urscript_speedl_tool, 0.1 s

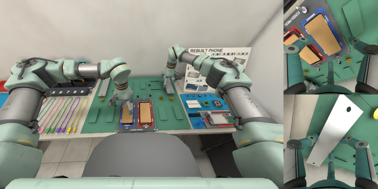R 190 487 547, 0 100 0, -100 0 -4, 57, tips 0 -44 146, 27 19 145, -28 19 145. L -93 450 319, -1 100 0, -100 -1 -2, 102, tips 0 59 147, 51 -30 147, -51 -30 146. Base. Head 0 48. Camera 521, 0 75 67, 100 0 0

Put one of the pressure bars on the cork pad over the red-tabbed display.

speedl(in_tool([0.175, 0.142, -0.045, 0.00, 0.00, 0.00]), a=5) # right
rq_move(187) # right
set_thumb([0.000, 0.000, 0.000]) # right
set_index([0.000, 0.000, 0.000]) # right
set_middle([0.000, 0.000, 0.000]) # right
speedl(in_tool([-0.176, 0.145, -0.005, 0.00, 0.00, 0.00]), a=5) # left
rq_move(71) # left
set_thumb([0.000, 0.000, 0.000]) # left
set_index([0.000, 0.000, 0.000]) # left
set_middle([0.000, 0.000, 0.000]) # left
set_base([0.000, 0.000, 0.00])
set_head([0.00, 0.00])
